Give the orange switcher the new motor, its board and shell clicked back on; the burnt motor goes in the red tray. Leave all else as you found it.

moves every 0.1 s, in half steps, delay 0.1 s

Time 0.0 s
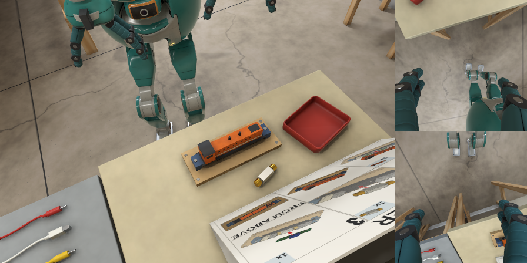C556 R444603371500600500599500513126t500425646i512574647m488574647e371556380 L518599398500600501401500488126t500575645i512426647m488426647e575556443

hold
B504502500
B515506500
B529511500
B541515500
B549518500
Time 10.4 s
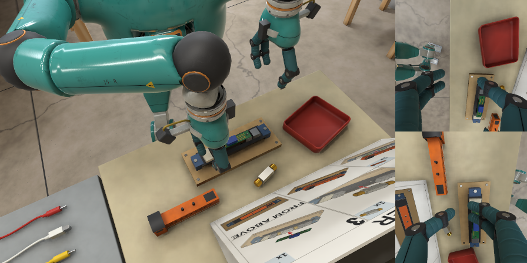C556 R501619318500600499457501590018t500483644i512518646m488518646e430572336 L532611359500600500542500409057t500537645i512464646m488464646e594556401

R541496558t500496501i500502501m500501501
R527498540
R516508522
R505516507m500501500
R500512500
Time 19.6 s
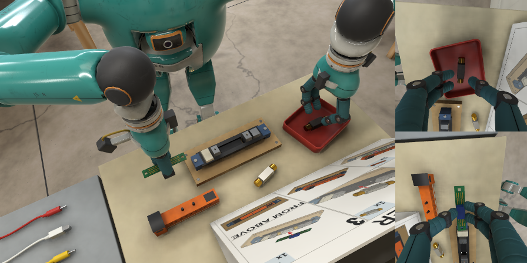C556 R474621312499600500457500590008t500487645i512512646m488512646e404574334 L556624340500600500544500410024t500521645i512480647m488480647e597563400

L434490437500482500500
L429498431500480500500
L427500432500480500500
L427500434498480502500e438488428
L435500441498482502500
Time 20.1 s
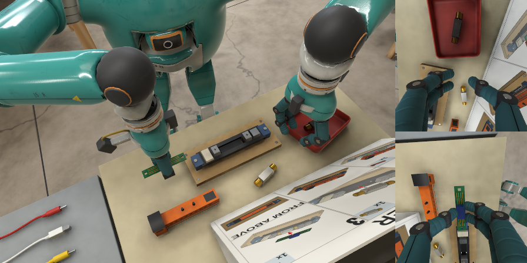C556 R474621312499600500457500590008t500487645i512512646m488512646e404574334 L537622322500600501559501420024t500521645i512480647m488480647e582559378

L448500450498484500500
L463504464498488500500
L476508478500494500500
L490514490500498500500
L498518498
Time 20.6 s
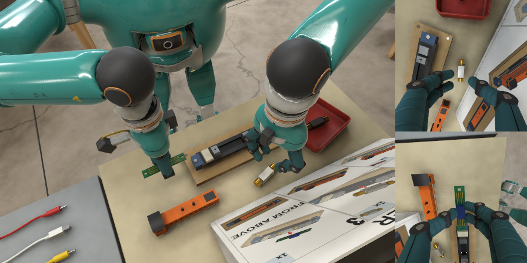C556 R474621312499600500457500590008t500487645i512512646m488512646e404574334 L526623312500600501568501427024t500521645i512480647m488480647e573559369

L500512500
hold
hold
L500510502
L500520502
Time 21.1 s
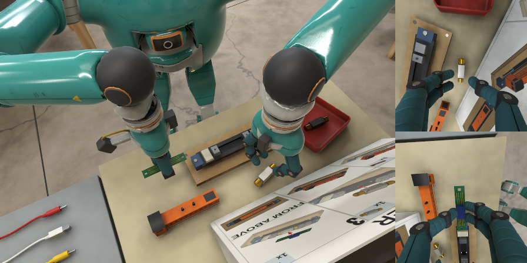C556 R474621312499600500457500590008t500487645i512512646m488512646e404574334 L526625312500600500568500427024t500521645i512480647m488480647e573560369

L500530500
L500536498498500500500
L500536500
L500528500t500496500i500504500m500504500
L500518500i500505500m500505500
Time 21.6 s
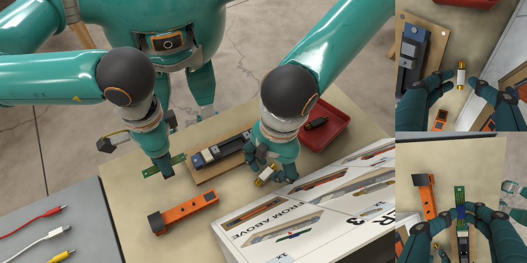C556 R474621312499600500457500590008t500487645i512512646m488512646e404574333 L526634312500600500568500427024t500521645i512480647m488480647e574564368

L500510500t500496500i500505500m500505500
L500504500t500496500i500505500m500505500
Lt500496500i500505500m500505500
Lt500501500i500501500m500505500
Lt500496498i500504498m500504498
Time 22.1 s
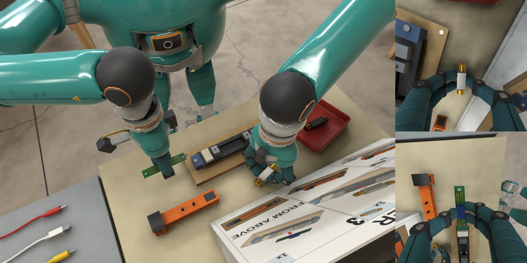C556 R474621312499600500457500590008t500487645i512512646m488512646e404574334 L526636312500600500568500427014t500516646i512486647m488486647e574564368

Lt500487495i500510496m500509496
Lt500479491i500515494m500513494
L500496500t500479490i500515493m500515493
L500486500i500516493m500516493
L498472500
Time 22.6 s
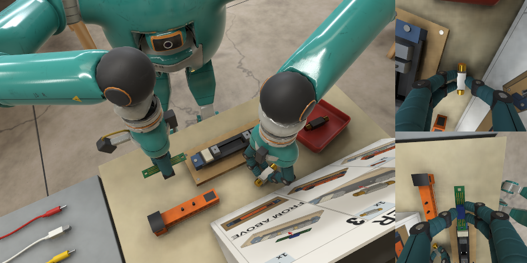C556 R474621312499600500457500590008t500487645i512512646m488512646e404574334 L526635312500600500568500427010t500514645i512487646m488487646e574564368

Rt500520490i500481491 L495452505500502500500e495474509
L488436514500506500500
L471438530500516500500
L453452545502524500500
L444474553502528500500
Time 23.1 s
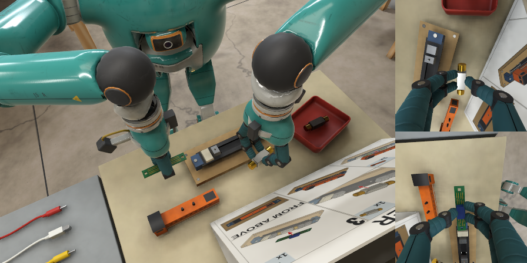C556 R474621312499600500457500590008t500487645i512512646m488512646e404574334 L519620318500600500559500419010t500514645i512487646m488487646e572557371

L444494553500530500500
L455508543500524500500
L469516530502516500500
L483520517502510502500
L495518505
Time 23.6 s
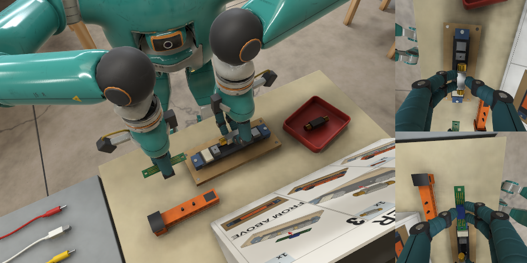C556 R474621312499600500457500590008t500487645i512512646m488512646e404574334 L509622328500600500542500409010t500514645i512487646m488487646e571556369

L500510500
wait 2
L500500500
L502504500
L502508500502502502500
L500510500
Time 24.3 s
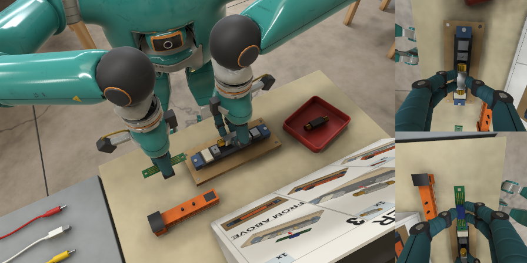C556 R474621312499600500457500590008t500487645i512512646m488512646e404574334 L509624328499600501542501409010t500514645i512487646m488487646e571558369

L500510498
L500510500
L500510500
L500508500
L500508500
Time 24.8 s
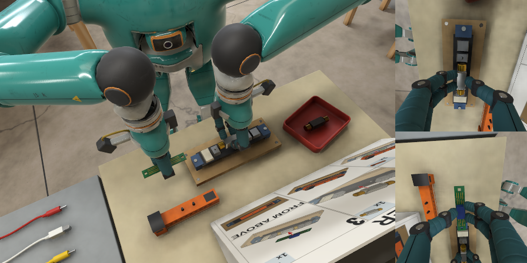C556 R474621312499600500457500590008t500487645i512512646m488512646e404574333 L509627328498600501541502409010t500514645i512487646m488487646e571559368

L500510500
L500510500
L500508500e496496499
L500508500
L500504500
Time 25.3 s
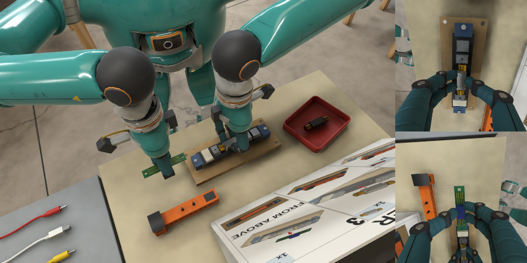C556 R474621312499600500457500590008t500487645i512512646m488512646e404574334 L509630328499600501541502409010t500514645i512487646m488487646e571559368

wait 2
Lt500485493i500512495m500512495
Lt500495498i500504499m500504499
L500498500t500501500i500499500m500499500
Lt500502500i500498500m500498500
Lt500503500i500497500m500497500
Lt500504500i500496500m500496500
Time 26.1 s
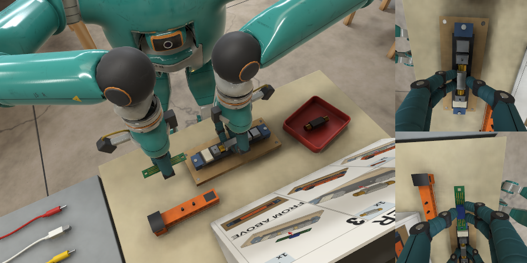C556 R474621312499600500457500590008t500487645i512512646m488512646e404574334 L509630328498600501541502409016t500517645i512484647m488484647e571559368

Lt500504500i500495500m500495500
hold
hold
hold
L500496500
L500484500
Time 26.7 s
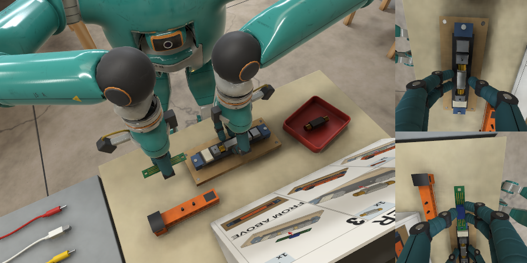C556 R474621312499600500457500590008t500487645i512512646m488512646e404574334 L509630328498600501541502409024t500521645i512480647m488480647e571559368

R502500500 L503470504
R511500504 L513460516
R524500512 L526458534t500505501i500496500m500496500
R547500522 L543462557500500498500t500513501i500488500m500487500
R566500531502500500500 L556468575t500515500i500486500m500486500
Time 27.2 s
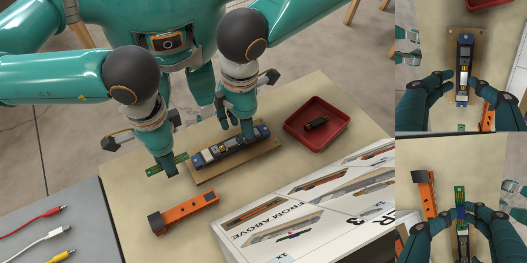C556 R477621313499600500457499590008t500487645i512512646m488512646e406574333 L512622332498600501541502409026t500522645i512479647m488479647e574556373

R580500537 L562470584
R586500538502502502500e581492508 L561472583500498500500
R584500538e582490514 L553476570500498498500
R577500535502500500500e574496515 L543480557
R560506528 L529488539
